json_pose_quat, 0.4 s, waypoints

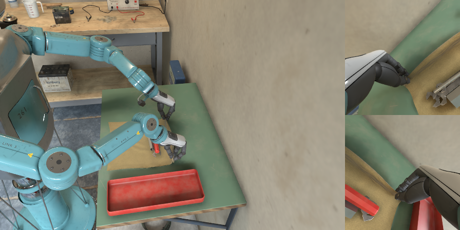R 654 -78 30, 0 0 -100, 99 12 0, 0, tips 15 37 125, 22 49 125, 4 49 126. L 624 138 31, 1 0 -100, -99 -13 -1, 0, tips 15 -39 125, 22 -51 126, 4 -50 126. Base. Camera 606 -689 788, 4 74 -67, 100 -3 3
{"right": {"position": [0.654, -0.078, 0.030], "rotation": [0.002, 0.663, 0.749, 0.000], "gripper": 0.000, "thumb": [0.015, 0.037, 0.125], "index": [0.022, 0.049, 0.125], "middle": [0.004, 0.049, 0.126]}, "left": {"position": [0.624, 0.138, 0.031], "rotation": [0.002, -0.750, 0.661, -0.002], "gripper": 0.000, "thumb": [0.015, -0.039, 0.125], "index": [0.022, -0.051, 0.126], "middle": [0.004, -0.050, 0.126]}, "base": [0.000, 0.000, 0.000]}

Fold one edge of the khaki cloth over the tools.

{"right": {"position": [0.652, -0.079, 0.035], "rotation": [0.002, 0.663, 0.749, -0.003], "thumb": [0.016, 0.049, 0.121], "index": [0.021, 0.043, 0.123], "middle": [0.004, 0.046, 0.124]}, "left": {"position": [0.622, 0.137, 0.035], "rotation": [0.001, -0.750, 0.661, -0.001], "thumb": [0.016, -0.050, 0.122], "index": [0.021, -0.042, 0.123], "middle": [0.004, -0.046, 0.124]}, "base": [0.000, 0.000, 0.001]}
